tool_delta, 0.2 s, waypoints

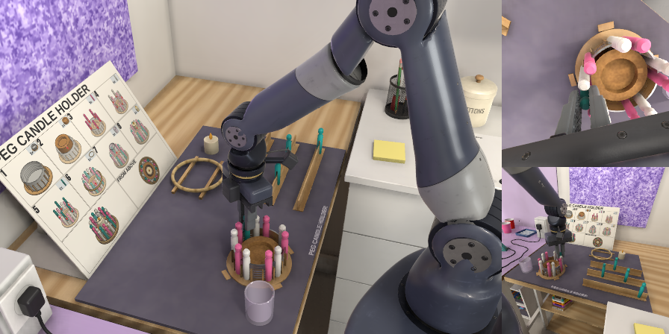R -12 682 725, -1 100 1, 51 1 -86, 13. Base. Camera 1567, 0 60 80, 100 1 0

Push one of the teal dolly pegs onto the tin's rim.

R499500511500500500497 B500500500
